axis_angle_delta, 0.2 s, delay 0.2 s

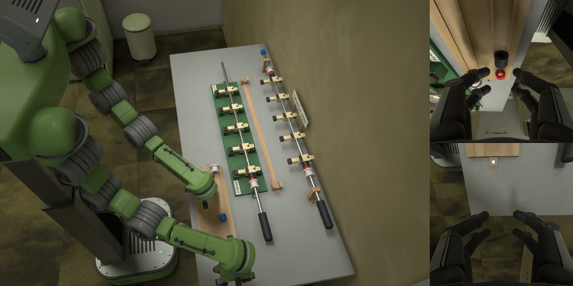R 459 -470 136, 0 2 -100, 100 1 0, 41, tips 19 -29 146, 18 29 147, -18 29 146, -18 -29 146. L 401 -87 71, -2 50 -86, -100 -3 0, 39, tips 19 27 146, 18 -28 147, -18 -28 147, -18 27 147. Base. Camera 373 -697 1231, 8 56 -82, 99 -17 -1

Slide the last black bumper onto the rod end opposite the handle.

right position: 0.0 0.0 0.0; gripper: 4.2; thumb: 0.0 0.0 0.0; index: 0.0 0.0 0.0; middle: 0.0 0.0 0.0; ring: 0.0 0.0 0.0
left position: 0.0 0.1 -0.6; gripper: 3.9; thumb: 0.0 -0.1 0.0; index: 0.0 0.0 0.0; middle: 0.0 0.1 0.0; ring: 0.0 -0.1 0.0
